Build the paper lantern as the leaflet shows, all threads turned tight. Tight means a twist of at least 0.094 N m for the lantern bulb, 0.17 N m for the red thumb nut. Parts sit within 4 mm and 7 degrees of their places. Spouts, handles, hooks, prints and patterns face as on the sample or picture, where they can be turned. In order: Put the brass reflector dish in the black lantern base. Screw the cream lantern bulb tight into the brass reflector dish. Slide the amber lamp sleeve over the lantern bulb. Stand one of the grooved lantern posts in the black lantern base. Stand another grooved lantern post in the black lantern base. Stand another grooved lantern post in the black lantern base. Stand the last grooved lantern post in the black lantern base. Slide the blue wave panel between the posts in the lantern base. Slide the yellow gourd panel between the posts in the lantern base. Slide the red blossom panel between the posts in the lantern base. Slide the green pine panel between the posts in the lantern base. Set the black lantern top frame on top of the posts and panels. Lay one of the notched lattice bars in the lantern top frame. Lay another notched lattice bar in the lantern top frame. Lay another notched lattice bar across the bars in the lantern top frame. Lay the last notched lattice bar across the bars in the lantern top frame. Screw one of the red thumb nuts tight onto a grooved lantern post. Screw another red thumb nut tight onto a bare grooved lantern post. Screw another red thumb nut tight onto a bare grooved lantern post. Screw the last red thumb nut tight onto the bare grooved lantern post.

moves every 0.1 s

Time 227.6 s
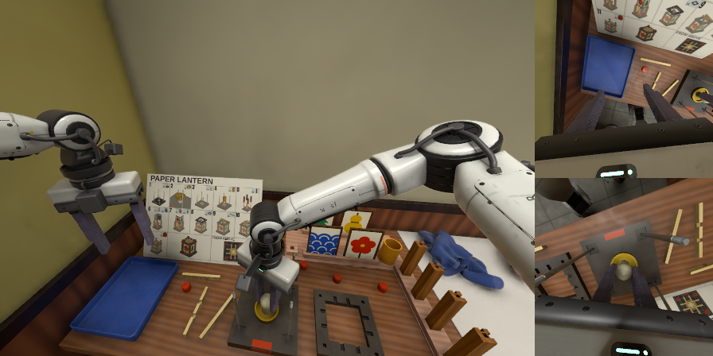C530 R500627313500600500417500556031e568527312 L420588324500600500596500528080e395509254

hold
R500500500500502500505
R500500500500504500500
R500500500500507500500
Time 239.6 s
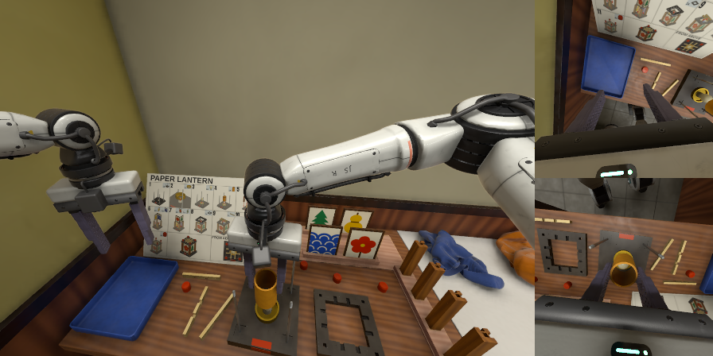C530 R499604310500600500402500519050e572517309 L420588324500600500596500528080e395509254

R500501501
R501507506
R502514510
R502521508
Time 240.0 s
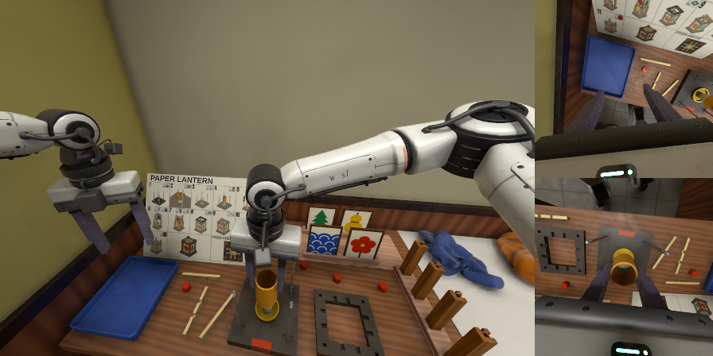C530 R500609313500600500402500519050e572520310 L420588324500600500596500528080e395509254

R501525503
R500524500
R500519500
R500513500
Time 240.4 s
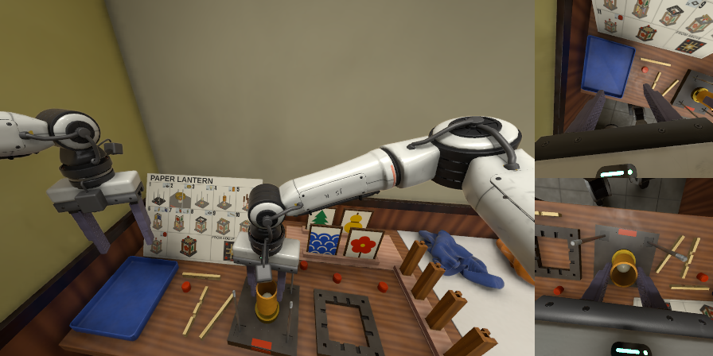C530 R500618313500600500402500519050e570525311 L420588324500600500596500528080e395509254

R500509500
R500507500
R500506500
R500504500
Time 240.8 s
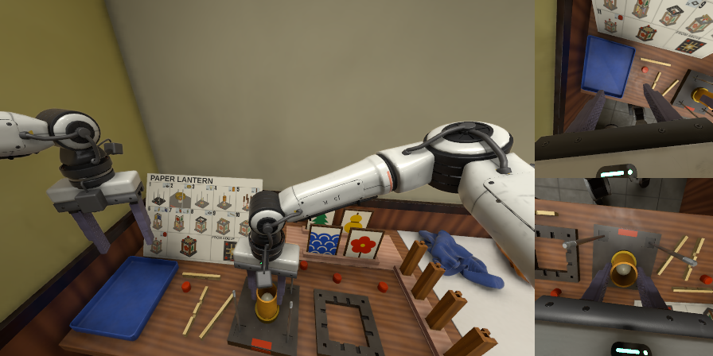C530 R500621313500600500402500519050e570527312 L420588324500600500596500528080e395509254

hold
hold
hold
R500504500
R500507500
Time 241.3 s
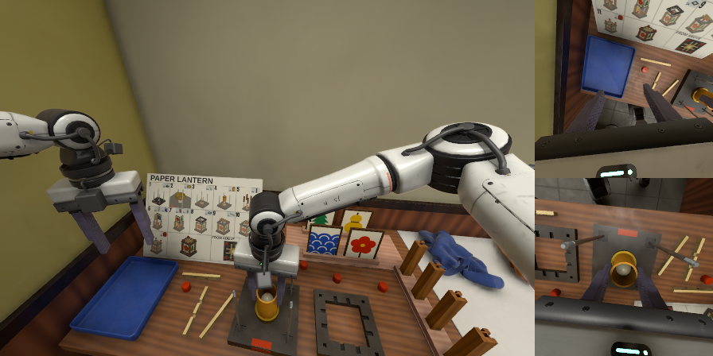C530 R500622313500600500402500519050e570527312 L420588324500600500596500528080e395509254

R500505500
hold
hold
R500501501500500500513
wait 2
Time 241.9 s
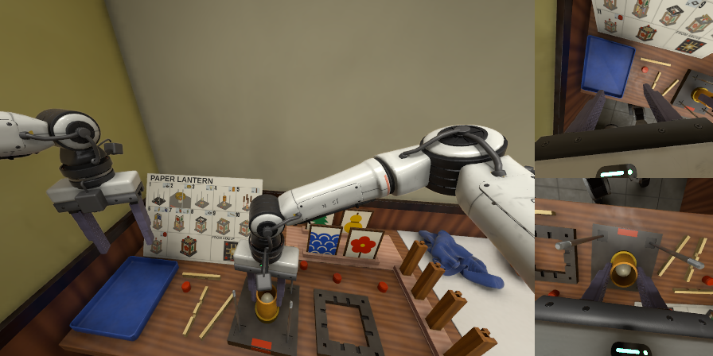C530 R500623313500600500402500519050e569528312 L420588324500600500596500528080e395509254

hold
hold
hold
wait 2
R500487500
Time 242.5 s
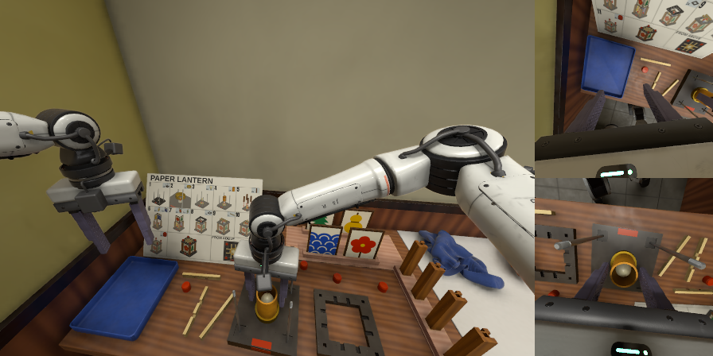C530 R500624313500600500402500519063e569528312 L420588324500600500596500528080e395509254

R502473500500500500475
R514466499
R527467499e531481489
R538474500e541484485
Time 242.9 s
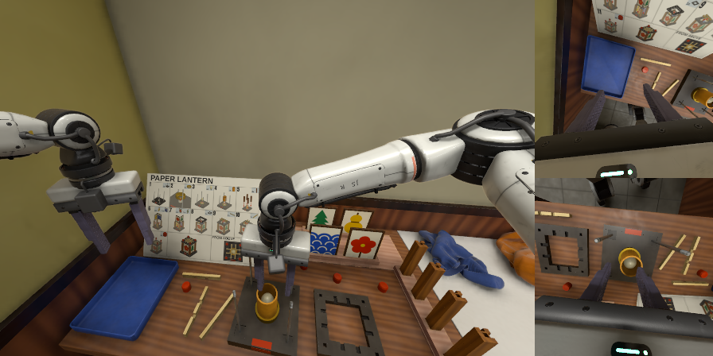C530 R506610313500600501402500519042e578521309 L420588324500600500596500528080e395509254

R545482499
R548485499499499499500
R548486499
R548486500
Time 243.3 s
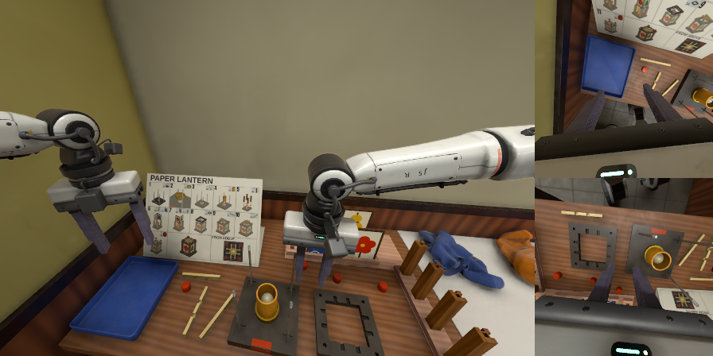C530 R527603313500600500402500518038e599520299 L420588324500600500596500528080e394509254

R549487502500499500500
R549489504
R549490506500499499500
R549492509e529512469
